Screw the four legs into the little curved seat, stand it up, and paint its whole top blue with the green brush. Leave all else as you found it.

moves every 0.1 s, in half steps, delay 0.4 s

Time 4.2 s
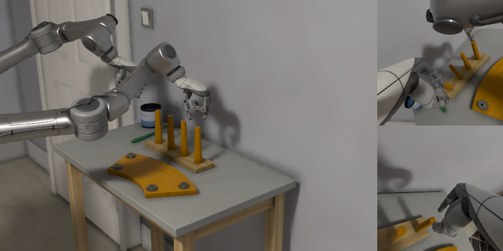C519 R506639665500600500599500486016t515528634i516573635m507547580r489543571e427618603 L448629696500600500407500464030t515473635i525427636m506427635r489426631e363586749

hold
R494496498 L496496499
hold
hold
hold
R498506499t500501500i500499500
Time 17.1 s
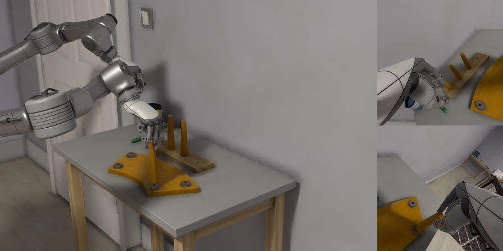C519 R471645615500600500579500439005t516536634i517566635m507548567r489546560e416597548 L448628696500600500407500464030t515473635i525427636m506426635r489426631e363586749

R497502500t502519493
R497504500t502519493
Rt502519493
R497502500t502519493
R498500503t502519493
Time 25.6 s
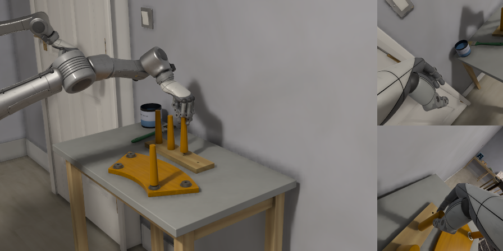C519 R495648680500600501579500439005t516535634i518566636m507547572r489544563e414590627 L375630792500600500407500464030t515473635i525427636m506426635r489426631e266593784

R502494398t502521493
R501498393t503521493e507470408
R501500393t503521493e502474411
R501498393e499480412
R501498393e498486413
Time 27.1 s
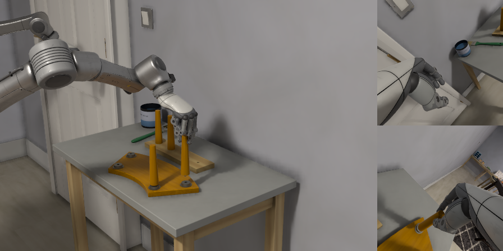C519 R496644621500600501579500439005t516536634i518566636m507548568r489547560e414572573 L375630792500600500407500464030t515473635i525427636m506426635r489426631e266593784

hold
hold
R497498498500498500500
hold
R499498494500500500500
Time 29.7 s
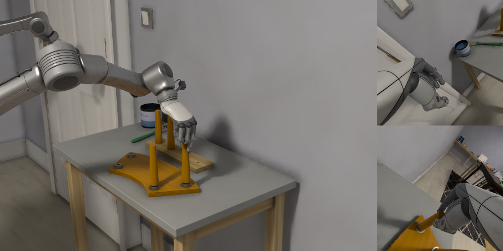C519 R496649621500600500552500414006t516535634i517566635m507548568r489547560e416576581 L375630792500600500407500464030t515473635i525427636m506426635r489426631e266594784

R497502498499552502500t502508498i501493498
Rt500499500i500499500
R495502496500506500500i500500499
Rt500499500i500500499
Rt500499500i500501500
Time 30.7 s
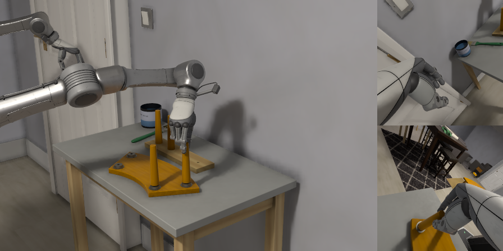C519 R496650621500600500469500405010t516532634i517569636m507548568r489547560e422597612 L375630792500600500407500464030t515473635i525427636m506426635r489426631e266593784

R493448510498494499500m499500507r500499505e487500543
R489458527498486499500m500500502e486492535
R487476548500476500500m500500502e487480518
R483490562500468500500m500500502r500500501e485470514
R482500574500464500500
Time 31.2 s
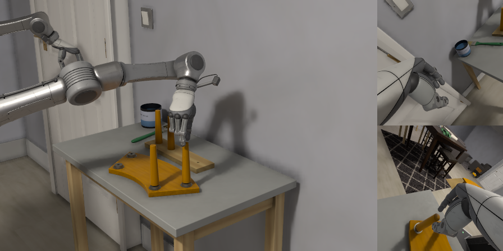C519 R496641621500600501470500405017t515527634i517574635m507547576r489543569e421596615 L375630792500600500407500464030t515473635i525427636m506426635r489426631e266593784

R480502580500462500500m500500502
R481502581503460500500
R481502581503460500500
R482504580503462500500
R483504582500462500500e481502541
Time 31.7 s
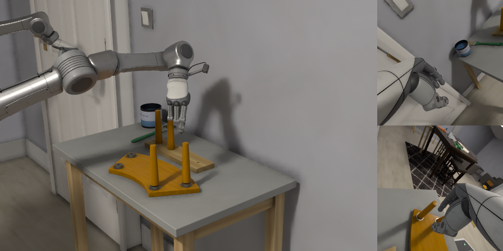C519 R493637637500600499494499400017t515527634i517574635m507547579r489543571e417589619 L375630792500600500407500464030t515473635i525427636m506426635r489426631e266594784

R484504581500460500500e481502541
R481502581501460498500e483500540
R482502580503460500500
R482502580503462500500
R482504580500462500500
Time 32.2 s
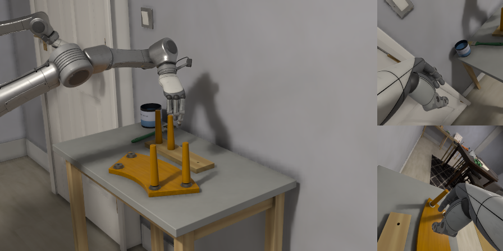C519 R490639658499600499529500404017t515527634i517574635m507546580r489543571e413585625 L375630792500600500407500464030t515473635i525427636m506426635r489426631e266593784

R482504580500462500500
R484504578503462500500
R483502575503464500500e481516538
R487500560501470498500e482518537
R490500543501478498500e485518529
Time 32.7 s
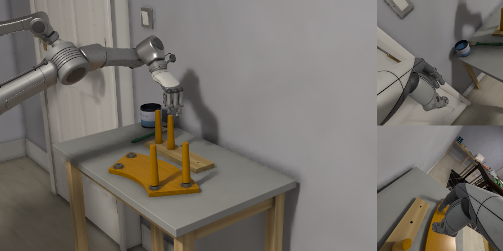C519 R485640682499600499562500422017t515527634i517574635m507546580r489543571e407586636 L375630792500600500407500464030t515473635i525427636m506426635r489426631e266594784

R494502521503488500500e494514518
R496498505e497508510
Re501508506
R496498495500500500500
hold
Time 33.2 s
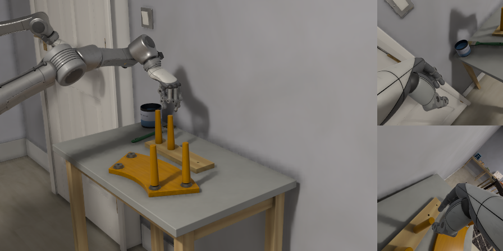C519 R483641696500600499579500438017t515527634i517574635m507546580r489543571e404588642 L375630792500600500407500464030t515473635i525427636m506426635r489426631e266593784

hold
R498506496t500501500
R498514496t500502500
R496526495501500498500t500507498i500495499m500501499r500500499
R496534495t500501500i499500500m500501500r500500501
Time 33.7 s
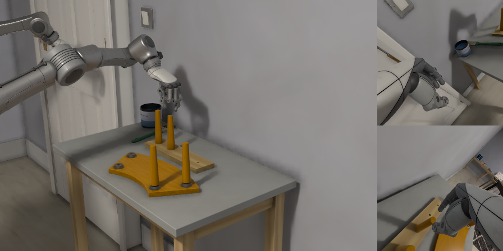C519 R483640697499600500579500439017t515527634i517574635m507546580r489543571e404588642 L375630792500600500407500464030t515473635i525427636m506426635r489426631e266593784

R496536495t500501500i500499500r500500501
R498536496t500506499i501495499m500500498r500500498
R498530496t500501500i500498500m499500500r500500499
R498520496t500502501i499498501
R496510495t500501501i499499501r500500501
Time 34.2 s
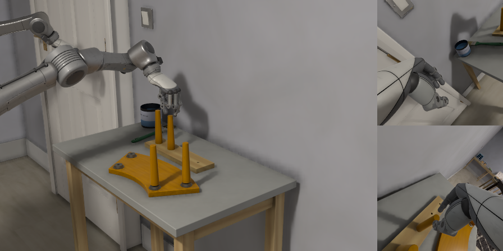C519 R483648697500600500579500439014t515530634i516573635m507547580r489543572e406590641 L375630792500600500407500464030t515473635i525427636m506426635r489426631e266593784

Rt501504500i500496500m500500501
R498498496t501505500i501494500
Rt500503499i500496499
Rt501511496i502489496m500500498r500500498
Rt502519493i503482493m500500496r500500497
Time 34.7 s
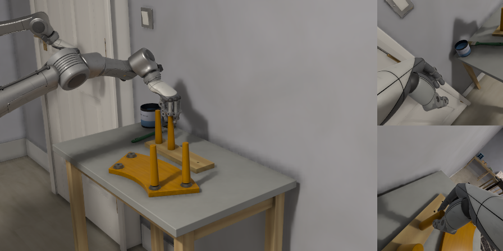C519 R482653696500600500579500439008t516534634i516570636m506547580r489543571e407591640 L375630792500600500407500464030t515473635i525427636m506426635r489426631e266593784

R497492498t502522492i503480493r500500497
R497486498t502521493i503481493m500500497r500500497
R498474496t502521493m500500497r500500497
R496466495t502520493m500500497r500500497
R492456491t502520493m500500497r500501497e488478499
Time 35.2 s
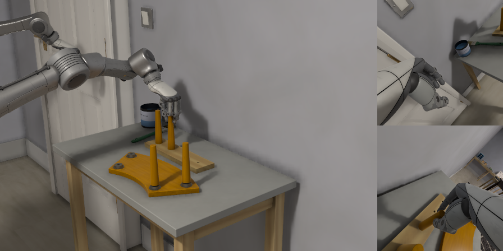C519 R483653696500600500579500439005t516536634i517567635m507547577r489543569e407591640 L375630792500600500407500464030t515473635i525427636m506426635r489426631e266593784

R482452484500498500500t502520493m500500497r500501497e491462486
R466456469500494500500t502520493m500500497r500501497e497436455
R449472451500490500500t502520493m500500497e500422430
R434484438500488500500t502520493m500500497r500501498
R425494430500488500500t502520493m500501498
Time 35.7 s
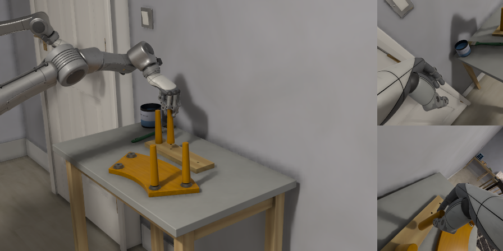C519 R481644695500600500579500439005t516536634i518567635m507547572r489544563e406585638 L375630792500600500407500464030t515473635i525427636m506426635r489426631e266593784

R419498428500488500500t502520493m500501498r500502499
R419500428500486503500t502520493e486440416
R420498427500486503500t502520493
R420498427499488502500t502520493
R420498430499488502500t502520493
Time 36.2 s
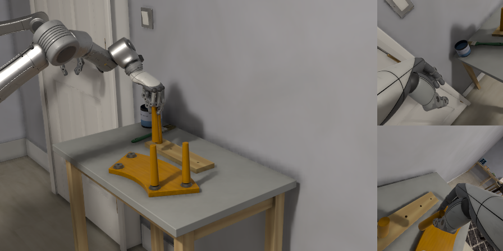C519 R467640683502600500584499446005t516536634i518567635m507548568r489546560e405567621 L375630792500600500407500464030t515473635i525427636m506426635r489426631e266593784

R425502433499488502500t502520493
R440508444500488503500t502520493e487480448
R454516458499492504500t502520493e492490464
R474522475498496503500
R488528489499498502500
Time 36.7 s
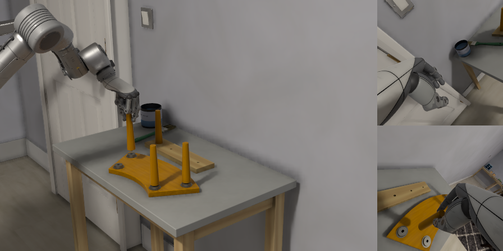C519 R447640665502600501590499457005t516536634i518567635m507548567r489547560e400554599 L375630792500600500407500464030t515473635i525427636m506426635r489426631e266593784

R496524495
R498518496
hold
hold
hold
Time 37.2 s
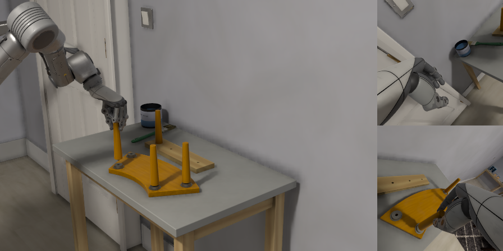C519 R439646658500600500592500462005t516536634i518567635m507548567r489547560e399552590 L375630792500600500407500464030t515473635i525427636m506426635r489426631e266594784

hold
hold
hold
R501498498
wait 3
R498500496
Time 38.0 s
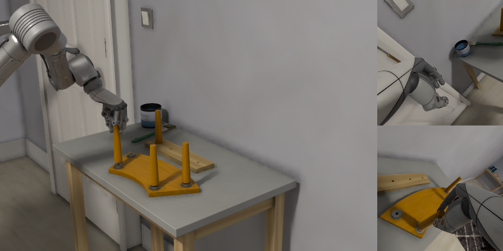C519 R439647658500600500592500462005t516536634i518567635m507548567r489547560e400553590 L375630792500600500407500464030t515473635i525427636m506426635r489426631e266594784

R496500495
R496500495
R498502496
R500504497
R500504497
R500504497
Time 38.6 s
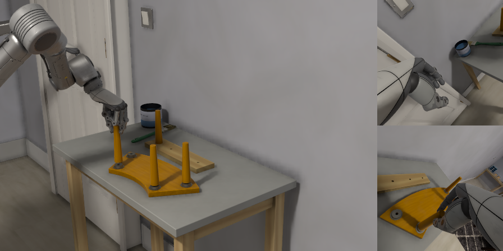C519 R439648658500600500592500462005t516536634i518567635m507548567r489547560e400553590 L375630792500600500407500464030t515473635i525427636m506426635r489426631e266594784

R500504497
R500504497
R501502498
hold
hold
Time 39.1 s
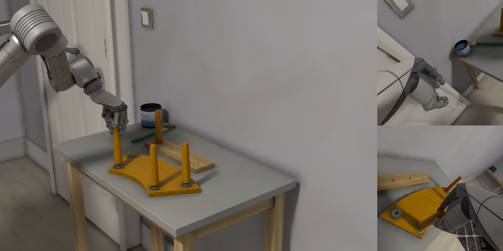C519 R439649657500600500592500462005t516536634i518567635m507548567r489547560e401553590 L375630792500600500407500464030t515473635i525427636m506426635r489426631e266594784

hold
R500500497500546500500t505521492
R501500496500590500500e491502591
R500500500500614500500
R500500500500616500500
R500500497500616500500
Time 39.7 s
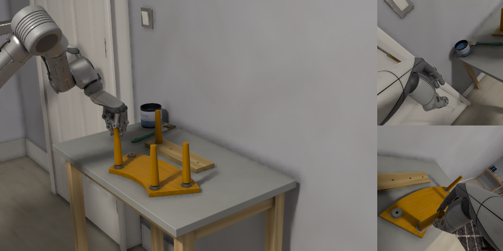C519 R439650658500600500592500462005t516536634i518567635m507548567r489547560e401554591 L375630792500600500407500464030t515473635i525427636m506426635r489426631e266594784

R498500496499610502500t503516495i501486495e503530572
R498500499499572502500t501506499i500495499
Rt500501500i500501500
R497498498500506500500t500499500
Ri501500500
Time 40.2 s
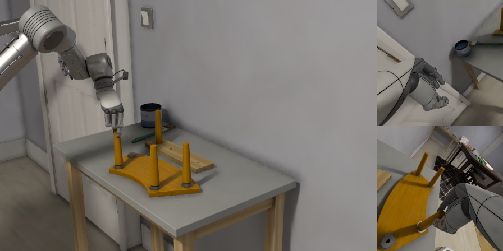C519 R439650657501600501517501402006t516536634i518566635m507548567r489547560e400558614 L375630792500600500407500464030t515473635i525427636m506426635r489426631e266593785

R498500496t500499500i501501500
R498498496t499498500i500503500
R500488497t499494500i499505500m500499504r500499503
R498474499t499494499m500499506r500497506
R498458499t499496500i499502500m500500506r500497507
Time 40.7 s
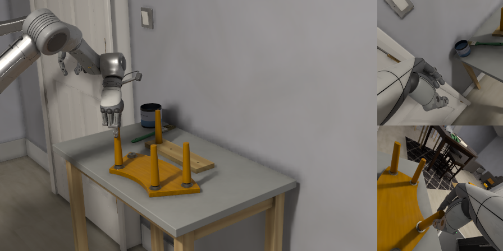C519 R439650658500600500495500400008t516534634i517569635m507548567r489547560e400559616 L375630792500600500407500464030t515473635i525427636m506426635r489426631e266593784

R500446500500498500500t500499500m500500507r500498507
R504448508500494500500m500500506
R513460520500486500500m500499504r500500503
R521478536500476500500m500500502
R528492549500468500500m500500502
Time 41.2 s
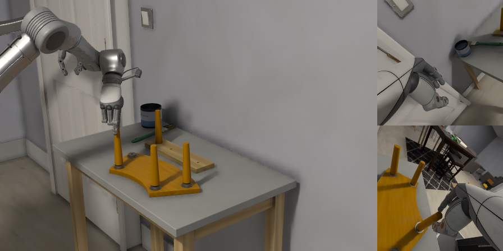C519 R439645658500600500495500400017t515528634i517574635m507547573r489544566e399557616 L375630792500600500407500464030t515473635i525427636m506426635r489426631e266593784

R530500556500462500500e502524544
R534502558501460498500
R534502558501460498500
R534504558501460498500
R534504558501460498500
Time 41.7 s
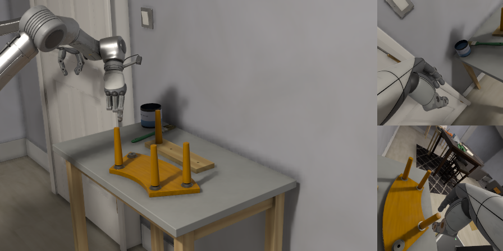C519 R443637665500600500511500401016t515528634i517574635m507547579r489543571e398558619 L375630792500600500407500464030t515473635i525427636m506426635r489426631e266593784

R535504559502460497500
R534504558502460497500
R534504558501460498500
R534504558501460498500
R534504561501460498500
